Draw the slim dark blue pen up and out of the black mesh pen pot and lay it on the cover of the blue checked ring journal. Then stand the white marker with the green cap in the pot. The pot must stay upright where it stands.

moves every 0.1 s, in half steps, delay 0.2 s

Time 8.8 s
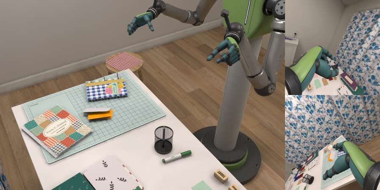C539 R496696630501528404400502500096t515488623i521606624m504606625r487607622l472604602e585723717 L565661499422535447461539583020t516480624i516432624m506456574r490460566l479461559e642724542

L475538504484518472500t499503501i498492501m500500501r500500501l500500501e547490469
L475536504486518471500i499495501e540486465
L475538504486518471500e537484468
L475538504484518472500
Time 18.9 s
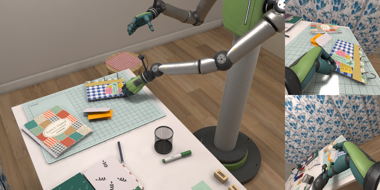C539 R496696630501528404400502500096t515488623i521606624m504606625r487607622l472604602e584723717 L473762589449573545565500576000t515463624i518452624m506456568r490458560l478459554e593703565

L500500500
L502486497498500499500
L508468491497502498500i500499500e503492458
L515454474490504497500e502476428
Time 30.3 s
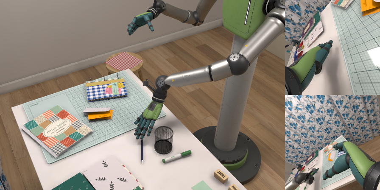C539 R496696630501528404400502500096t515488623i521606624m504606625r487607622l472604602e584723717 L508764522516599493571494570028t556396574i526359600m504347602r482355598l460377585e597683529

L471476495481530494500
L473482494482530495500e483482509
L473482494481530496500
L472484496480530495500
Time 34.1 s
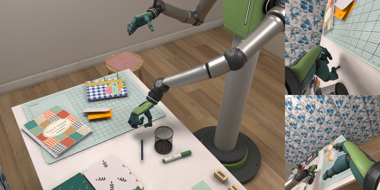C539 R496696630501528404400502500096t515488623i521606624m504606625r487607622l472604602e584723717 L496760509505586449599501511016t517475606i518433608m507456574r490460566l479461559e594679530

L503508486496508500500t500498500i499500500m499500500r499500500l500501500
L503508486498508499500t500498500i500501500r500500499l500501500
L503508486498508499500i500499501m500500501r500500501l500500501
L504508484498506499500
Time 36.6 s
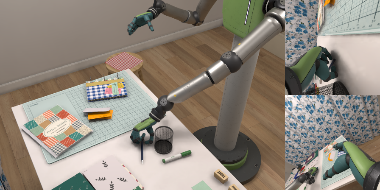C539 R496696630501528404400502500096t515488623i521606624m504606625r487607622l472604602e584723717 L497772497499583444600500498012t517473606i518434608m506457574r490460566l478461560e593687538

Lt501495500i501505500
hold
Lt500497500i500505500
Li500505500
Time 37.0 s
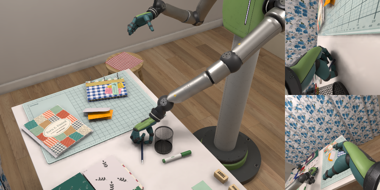C539 R496696630501528404400502500096t515488623i521606624m504606625r487607622l472604602e584723717 L497772497499583444600500498006t518469606i518438607m506457574r490460566l478461560e593687538

Lt500498500
Lt500498500i501504500
Lt500497500i500504500
Lt500497500i500504500
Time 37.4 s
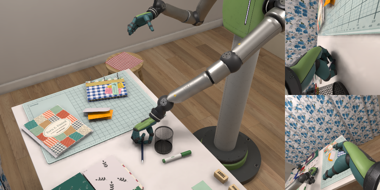C539 R496696630501528404400502500096t515488623i521606624m504606625r487607622l472604602e584723717 L497772497499583444600500498001t517466606i519442607m506457574r490460566l478461560e593687538

Lt500501500i500501500
L501502498t501498498i501502498m500500498r500500498l501500498
Lm500500497r500500497l501500497
Lt500496498i500503499m500500497r500500497
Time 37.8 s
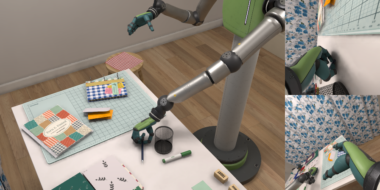C539 R496696630501528404400502500096t515488623i521606624m504606625r487607622l472604602e584723717 L497772497499583444600500498000t517465606i519444607m506457574r490460566l479461559e593687538

L500500500500502500500t500498500i500502500m500500497r500500497l501500497
Lm500500497r500500497
Lm500500497r500499498l500499498
Lt500498499
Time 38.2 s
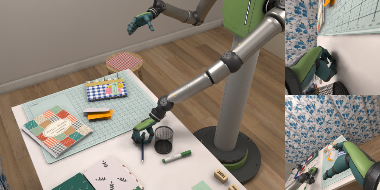C539 R496696630501528404400502500096t515488623i521606624m504606625r487607622l472604602e584723717 L497772497498583444600500497000t518465606i519444607m506456569r490460562l479461556e593687537

hold
L501494498
L500484500
L499476502e505474471
L498472508
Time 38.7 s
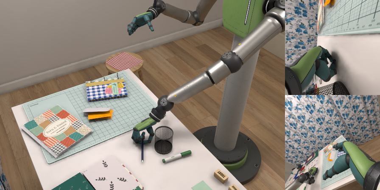C539 R496696630501528404400502500096t515488623i521606624m504606625r487607622l472604602e584723717 L498771497499583444600500497000t517465606i519444608m506456568r490459561l479460555e594686535

L499474511
L496476516
L493478517
L493480517
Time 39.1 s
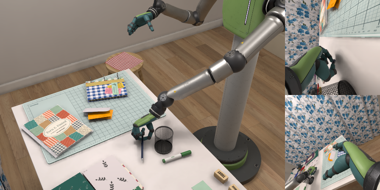C539 R496696630501528404400502500096t515488623i521606624m504606625r487607622l472604602e584723717 L497765499498583444600500497000t517465606i519444608m506456568r490459561l479460555e595681530

L497488510
hold
hold
L498496515500504500500
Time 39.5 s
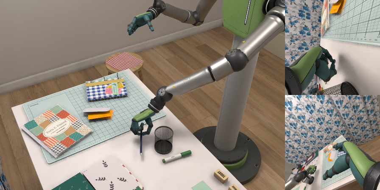C539 R496696630501528404400502500096t515488623i521606624m504606625r487607622l472604602e584723717 L496762501498583444600500497000t517465606i519444608m506456568r490459561l479460555e595679529

L497492533499508502500
L496488551499512502500
L495486562499516502500
L491482576498520503500
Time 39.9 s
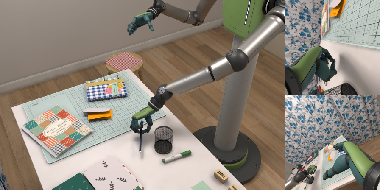C539 R496696630501528404400502500096t515488623i521606624m504606625r487607622l472604602e584723717 L495760508495583444600501492000t517465606i519444608m506456568r490459561l479460555e596678527

L489482588498524503500e498486496
L486484593498524503500e491488504
L485486595500524504500e490494510
L482488596500526504500
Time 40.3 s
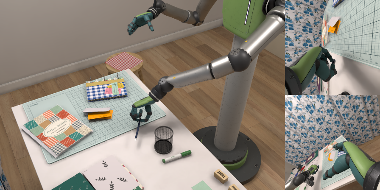C539 R496696630501528404400502500096t515488623i521606624m504606625r487607622l472604602e584723717 L493757524484582444597503477000t517465606i519444608m506456568r490459561l479460555e596676526

L481490595498526503500
L480492597498526503500
L481494595500524504500
L478496596500524504500e475502536
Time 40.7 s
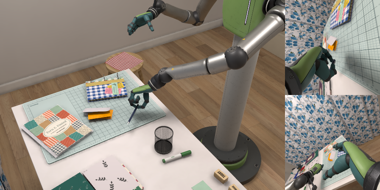C539 R496696630501528404400502500096t515488623i521606624m504606625r487607622l472604602e584723717 L489754545471580448591506458000t517465606i519444608m506456568r490459561l479460555e592676530

L475498596498526503500e472500541
L475498596498526503500e473504547
L477502593500524504500e475506548
L476506587500522504500e479516553
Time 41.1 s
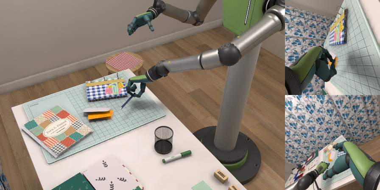C539 R496696630501528404400502500096t515488623i521606624m504606625r487607622l472604602e584723717 L483753567459579454581508442000t517465606i519444608m506456568r490459561l479460555e587677539

L473508584500522504500e488532558
L472514569498518503500e494538559
L473520560498516503500e492536567
L474526550501514503500e492526571
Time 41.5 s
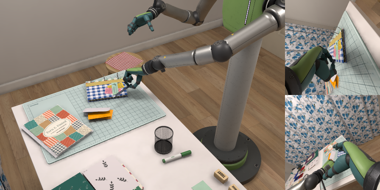C539 R496696630501528404400502500096t515488623i521606624m504606625r487607622l472604602e584723717 L476755588449577461569509428000t517465606i519444608m506456568r490459561l479460555e583682552

L475528539501510503500t500497499i500503498r500499499e491520573
L482528524499506502500t501497499l500500499e493516569
L488528514499504502500i501504498m500499499r500499498l500499499e498512561
L493522505t501498499i501503499
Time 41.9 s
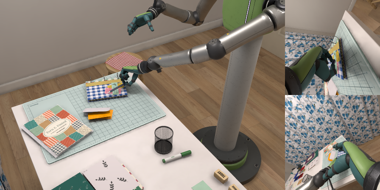C539 R496696630501528404400502500096t515488623i521606624m504606625r487607622l472604602e584723717 L471760597445576465563510423000t517465606i519444607m506456568r490459560l479460555e581687568

L497514501i500502499r499500500
Lt500498499m500500501l500501501
hold
hold
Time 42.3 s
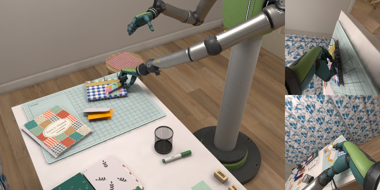C539 R496696630501528404400502500096t515488623i521606624m504606625r487607622l472604602e584723717 L470765598444576465562510422000t518465606i519445607m507455567r490458559l478459554e581688574

Lt500499500i500501500
Lt501500500i500501500m500500499l500499499
Lt500501500i500499500
Lt500502500i500498500
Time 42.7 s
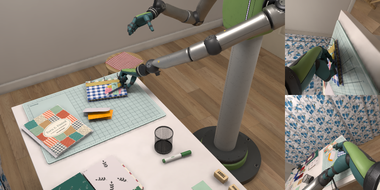C539 R496696630501528404400502500096t515488623i521606624m504606625r487607622l472604602e584723717 L470765598444576466562510422000t518465606i519444608m507456568r489458560l478460554e581688574

Lt500503500i500497500
Lt500504500i499495500m500500501l501501501
Lt500504500i499493500m500501504r500500502l500500502
Lt499502500m500501505l500500502
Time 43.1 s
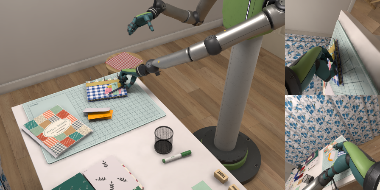C539 R496696630501528404400502500096t515488623i521606624m504606625r487607622l472604602e584723717 L470765598444576465562510422004t518468606i519442608m507456567r489458560l478459554e581688574

Lm500500505
Lr500500502l501500502
Lm500500502
Lr500500502
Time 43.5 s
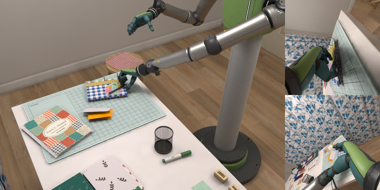C539 R496696630501528404400502500096t515488623i521606624m504606625r487607622l472604602e584723717 L470765598444576465562510422010t517471606i518435608m507456573r489458562l478460557e581688574

Lr500500502l500500501
hold
Lr500501501
L502494501t499505500i499495500l501501501
L503476502t499509500i499490500r500501501
L513458498t499509501e514506427
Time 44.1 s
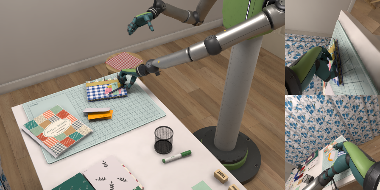C539 R496696630501528404400502500096t515488623i521606624m504606625r487607622l472604602e584723717 L470764598444576466562510422012t517472606i517434608m507457574r490459565l478460558e581688573

L528442495t500505500l500501501e524506405
L540442495e526504409
L543450497
L533468498
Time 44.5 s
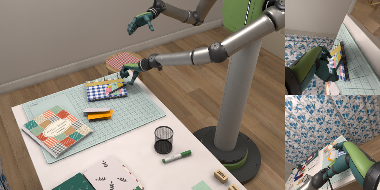C539 R496696630501528404400502500096t515488623i521606624m504606625r487607622l472604602e584723717 L476753597444575465562510422024t516481607i517425608m507457574r490460566l478461559e586689555

L517486498
hold
hold
hold
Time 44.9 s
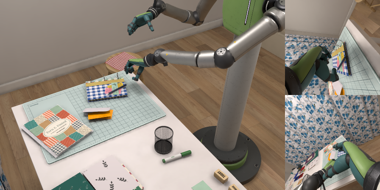C539 R496696630501528404400502500096t515488623i521606624m504606625r487607622l472604602e584723717 L480748597444575465562510422024t517481607i517425608m507457574r490460566l478461560e588689548

hold
hold
L499502502
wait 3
Lt500501501i500499502
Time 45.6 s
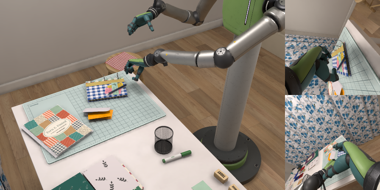C539 R496696630501528404400502500096t515488623i521606624m504606625r487607622l472604602e584723717 L480749597444576465562510422026t517481607i516424610m507457574r490460566l478461560e588689549

Lt500505508i498493510
Lt502515516i498481516
Lt500524515i499476512
Lt499523508i501483505
Lt499515501
Lt498507499i500495499
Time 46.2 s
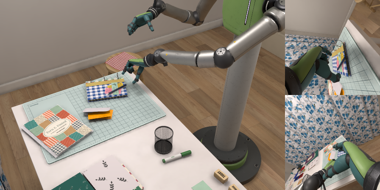C539 R496696630501528404400502500096t515488623i521606624m504606625r487607622l472604602e584723717 L480749597444576465562510422062t517505624i515399625m507457574r490460566l478461560e588689549

hold
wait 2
L512498484508490502500t500493501i500508502
L524498465515480506500t500488501i500514502
L532496452520476509500t500486501i500516501m500500501
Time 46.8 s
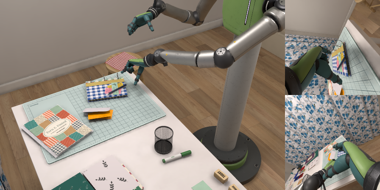C539 R496696630501528404400502500096t515488623i521606624m504606625r487607622l472604602e585723717 L480748597444576466563511423071t515511623i515395624m507457574r490460566l478461560e590690547

L533496450521472512500t500488500i500511500
L532496447521470512500t500488500i500510500
L535496446521470512500t500487500i500512500
L535496446521472512500t500488500i500511500e561544486
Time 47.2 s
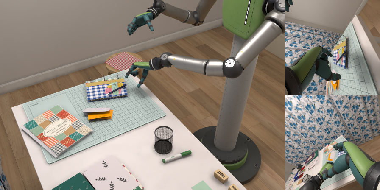C539 R496696630501528404400502500096t515488623i521606624m504606625r487607622l472604602e584723717 L487748586446577466575526439045t515495625i515413625m507457574r490460566l478461560e603703541

L535496446522472510500t500490500i500510500
L533494445522470510500t500493500
L534496448521470512500t500498500
L534496448519472511500t500501500i500502500
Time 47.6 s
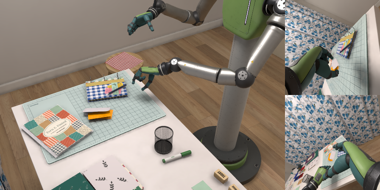C539 R496696630501528404400502500096t515488623i521606624m504606625r487607622l472604602e584723717 L495746574447578468583541463024t515480625i515427626m507457575r490460566l478461560e617712539

L534496448520472509500t500499500i500501500
L535496446522470510500
L533496450521472512500
L534496448521472512500e544522511
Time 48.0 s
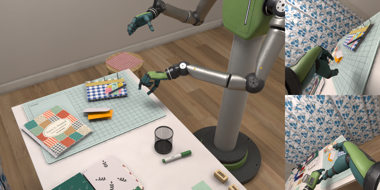C539 R496696630501528404400502500096t515488623i521606624m504606625r487607622l472604602e585723717 L503745562448579469585552489021t515479625i515429626m507457575r490460566l478461560e629720541

L534496448522472510500e540518511
L534496448520470509500e538518515
L534496448520470509500
L534494448521472512500
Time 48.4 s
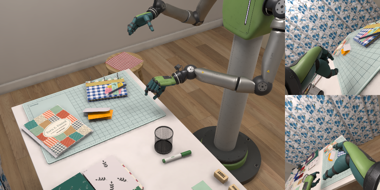C539 R496696630501528404400502500096t515488623i521606624m504606625r487607622l472604602e585723717 L511744551447580472580558517020t515478625i515429626m507457575r490460566l478461560e638724544

L534496448521472512500
L534496448522470510500
L534496448522470510500
L535494446522470510500e523508513
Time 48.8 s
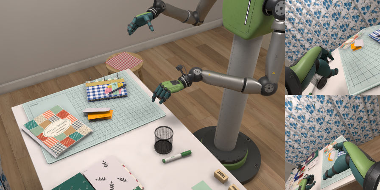C539 R496696630501528404400502500096t515488623i521606624m504606625r487607622l472604602e584723717 L519743538447580473566559546020t515478625i515429626m507457575r490460566l478461560e646727548

L535496446520470509500e520506509
L532496447520472509500
L533496450522472510500
L535496446521470512500
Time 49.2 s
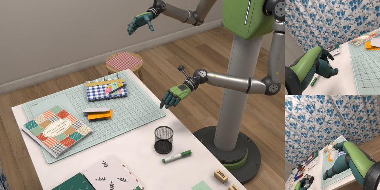C539 R496696630501528404400502500096t515488623i521606624m504606625r487607622l472604602e584723717 L526742527447581475551555566020t515478625i515429626m507457575r490460566l478461560e650729551

L534500448520472509500
L533500450522472510500
L533502450522470510500e503504511
L533504450522470510500
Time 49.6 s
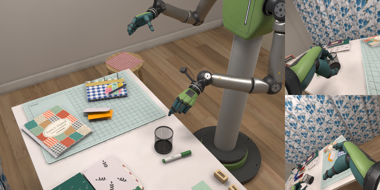C539 R496696630501528404400502500096t515488623i521606624m504606625r487607622l472604602e584723717 L535742514445580477528544585020t515478625i515429626m507457575r490460566l478461560e652731555

L534504448522470510500
L533508450522472510500e498500503
L532510452522472510500e501498489
L533514450520470509500e500496484
